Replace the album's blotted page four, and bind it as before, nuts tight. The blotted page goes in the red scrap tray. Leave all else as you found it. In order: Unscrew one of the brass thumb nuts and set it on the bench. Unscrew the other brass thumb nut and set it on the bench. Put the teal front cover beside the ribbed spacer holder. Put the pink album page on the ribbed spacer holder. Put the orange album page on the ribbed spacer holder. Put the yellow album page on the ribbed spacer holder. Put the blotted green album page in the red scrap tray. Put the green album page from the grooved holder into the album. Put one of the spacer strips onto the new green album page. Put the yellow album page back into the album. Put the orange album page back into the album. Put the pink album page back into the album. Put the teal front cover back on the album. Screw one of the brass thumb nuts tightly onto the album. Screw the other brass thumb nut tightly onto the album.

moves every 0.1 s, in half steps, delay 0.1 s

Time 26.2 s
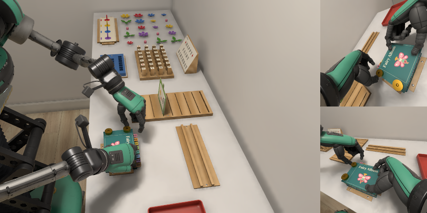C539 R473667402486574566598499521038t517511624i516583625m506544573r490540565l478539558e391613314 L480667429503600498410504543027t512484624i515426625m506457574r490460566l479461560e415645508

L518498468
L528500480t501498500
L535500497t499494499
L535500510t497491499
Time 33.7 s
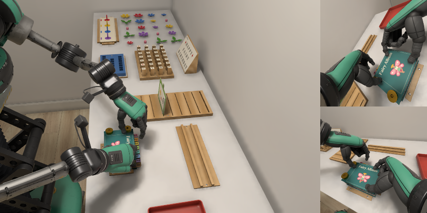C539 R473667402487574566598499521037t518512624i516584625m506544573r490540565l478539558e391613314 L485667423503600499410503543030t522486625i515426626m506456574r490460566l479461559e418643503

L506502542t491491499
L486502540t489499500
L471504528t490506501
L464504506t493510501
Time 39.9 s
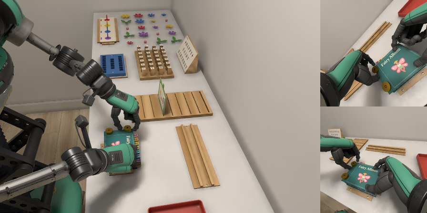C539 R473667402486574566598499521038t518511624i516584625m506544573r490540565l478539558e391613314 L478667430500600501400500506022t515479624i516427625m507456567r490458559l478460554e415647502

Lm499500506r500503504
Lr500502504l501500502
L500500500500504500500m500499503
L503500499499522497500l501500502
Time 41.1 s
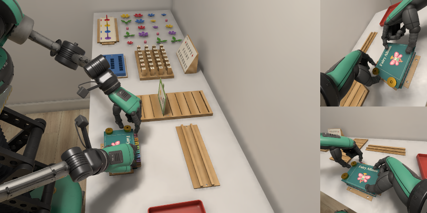C539 R473667402486574566598499521038t518511624i516584625m506544573r490540565l478539558e391613314 L479667429503600499410503543024t515481624i516426625m506456574r490460566l478461560e414645510

L524500468
L531500479t501496500
L538500494t500492500
L540500512t498491500
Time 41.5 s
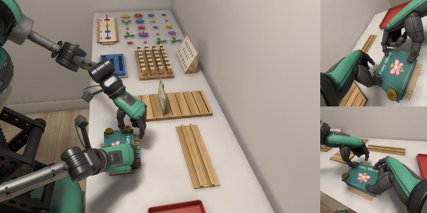C539 R473667402486574566598499521038t518511624i516584625m506544573r490540565l478539558e391613314 L485667423502600498410503543029t520486625i516426625m506456574r490460566l478461560e418643504

L525502530t495491499
L504502542t491494499
L481502536t493501500
L469502521500502500500t496505500
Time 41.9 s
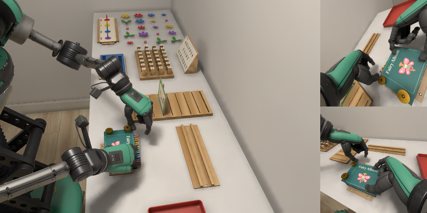C539 R473667402486574566598499521038t518510624i516583625m506544573r490540565l478539558e391613314 L486667430503600498410503543018t513474624i516426625m506456574r490460566l478461560e416644508

L468500501t499506500
L469500485t501505500
L482500472t503504501
L499500466t505501501
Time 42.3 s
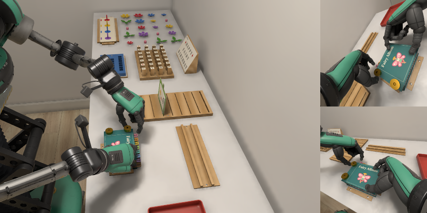C539 R473667402486574566598499521038t518511624i516584625m506544573r490540565l478539558e391613314 L480667428503600498410504544027t511483624i516426625m506456574r490460566l478461560e415645509

L519500471
L530500481t503496500
L537500498t500494500
L538500513t498495499
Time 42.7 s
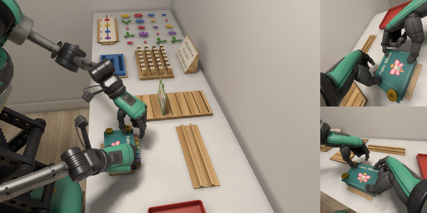C539 R473667402486574566598499521038t518511624i516584625m506544573r490540565l478539558e391613314 L485666423503600498410503544026t520482625i516426625m506456574r490460566l478461560e417644503

L523502531t495497499e502492520
L503502539t493500500e494498536
L483502536t494504501
L469504523t496507501
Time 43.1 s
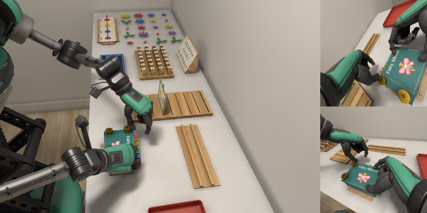C539 R473667402486574566598499521038t518511624i516583625m506544573r490540565l478539558e391613314 L487666429503600498410504544018t515474623i516426625m506456574r490460566l478461560e418642507

L465500503t499507501
L469500485t501506500
L484500473t502503500
L501500466t503501500
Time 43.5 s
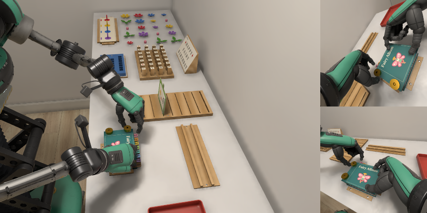C539 R473667402486574566598499521038t518511624i516584625m506544573r490540565l478539558e391613314 L480667428503600498410504544028t512484624i516426625m506456574r490460566l478461560e415645509

L519500471t503499500
L530500481t502496500
L537500498t500494500
L537500515t497495500
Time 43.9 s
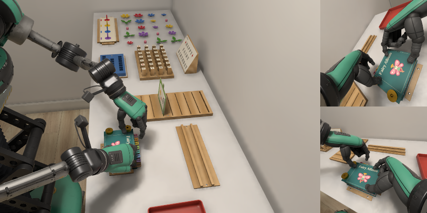C539 R473667402486574566598499521038t518511624i516584625m506544573r490540565l478539558e391613314 L485666423503600498410503544027t520483625i516426625m506456574r490460566l478461560e418643504

L523500531t494496500
L502502541t492500500
L483504536t494504500
L470502523t497507500
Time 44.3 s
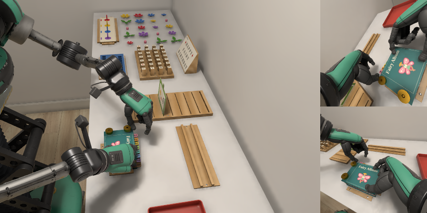C539 R473667402486574566598499521038t518510624i516583625m506544573r490540565l478539558e391613314 L486667430503600498410503544020t513476624i516426625m506456574r490460566l478461560e416643508

L465500503t500506500
L468500489t501505500
L473502493503500503500t502503500
L480502503504500506500t503500500i500503500
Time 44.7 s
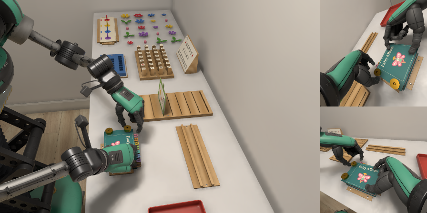C539 R473667402486574566598499521038t518511624i516584625m506544573r490540565l478539558e391613314 L479667429502600499410503544027t512483624i516426625m506456574r490460566l478461560e414645510

L489500507502500505500i499508500
Li500512500
Lt501495500i500503499l501500499
Lt501488499i501506498m500500498r500500498l501500498
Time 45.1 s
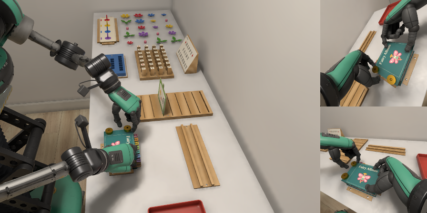C539 R473667402486574566598499521038t518511624i516584625m506544573r490540565l478539558e391613314 L478667430500600500410500544022t514482624i515435626m506457574r490460566l478461560e414645510

Lt501483498i501509497m500500497r500500497l501500497
Lt501485497i501511497m500500497r500500497
Lt501489498i501510497m500500497r500500497l501500497
Li501511497m500500497r500500497
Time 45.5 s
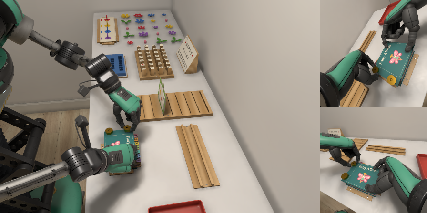C539 R473667402486574566598499521038t518511624i516584625m506544573r490540565l478539558e391613314 L478667430500600500410500544009t515471623i516437624m506456571r490460563l479461557e414645510

Lt501490498i502511497m500500497l500500498
L500500500500496500500t501489497i502512497m500500497r500500497l500500498
L500500500500480500500m500500497l500500498
L501500498499464502500m500500497r500499497l500499498
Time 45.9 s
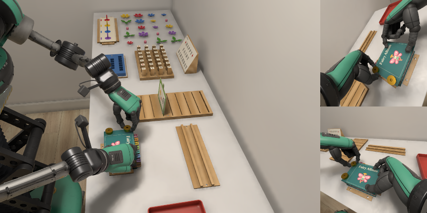C539 R473667402486574566598499521038t518511624i516584625m506544573r490540565l478539558e391613314 L478667430500600499408500538009t515471623i516437625m506456567r490460559l479461554e414646509

L501498498499456502500
L500496500502456501500m500500497l500499498e506500470
L500494500502472501500
L501492498m500499498r499499499l500499499
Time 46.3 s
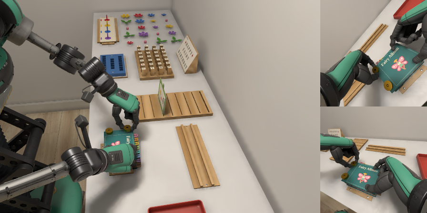C539 R473667402486574566598499521038t518511624i516584625m506544573r490540565l478539558e391613314 L478666430500600499401500512009t515471623i516437625m506456564r490459557l479459552e415647505

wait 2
Lr500498499
hold
L503498503
L516490510500498500500
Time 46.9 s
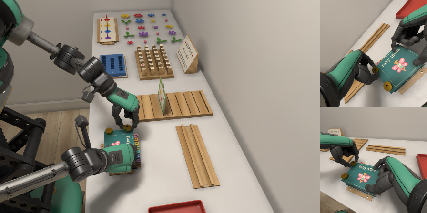C539 R473667402486574566598499521038t518511624i516584625m506544573r490540565l478539558e391613314 L478665430500600500401500511009t515471623i516437625m506455563r490457556l478459551e415646504

L533482516500494500500
L556488528500492500500
L574502537500490500500
L568530535500490500500
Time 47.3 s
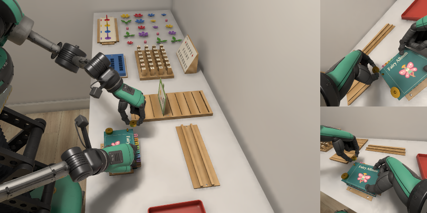C539 R473667402486574566598499521038t518511624i516584625m506544573r490540565l478539558e391613314 L487663435499600500400500506009t515471623i516437625m506455563r490457556l478459551e418643503

L549556524501494498500
L525564513501496498500
L507560505e487512506
L500546500
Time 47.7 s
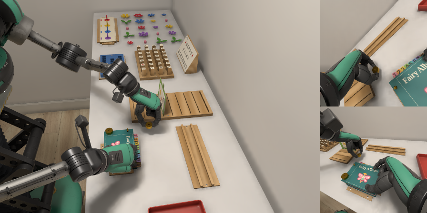C539 R473667402486574566598499521038t518511624i516584625m506544573r490540565l478539558e391613314 L496674440500600500400500502009t515471623i516437625m506455563r490457556l478459551e416645504

L501530498t501492498i501509497
L499514497t500497499i500503499
Lt500501500i500499500
L500504500t500501500i500498500
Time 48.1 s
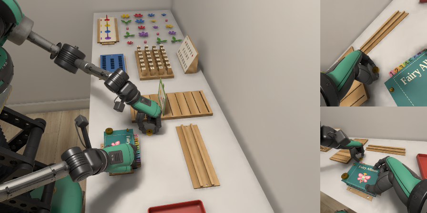C539 R473667402486574566598499521038t517511624i516584625m506544573r490540565l478539558e391613314 L496679440500600500400500502011t515472624i515437625m506455563r490457556l478459551e416645504

Lt500501500i500498500
L500504500t500502500i500497501
Lt500505500i500493501m500500502r500501501l500501501
Lt501506500i500491501m500501506r500500503l500501504
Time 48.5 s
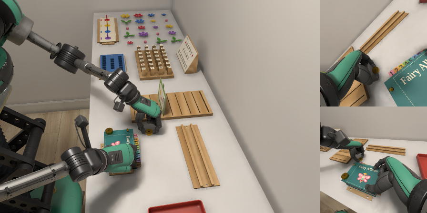C539 R473667402486574566598499521038t518511624i516584625m506544573r490540565l478539558e391613314 L496679440500600500400500502013t515474624i516436625m506455563r490457556l478459551e416645504

Li499489501r500502506l500501503
Lt500502501i499490501m500500506r500501503l501501506
L500498500t500499501m500500505r500503504l501501504
L499470502r500502503l501501503
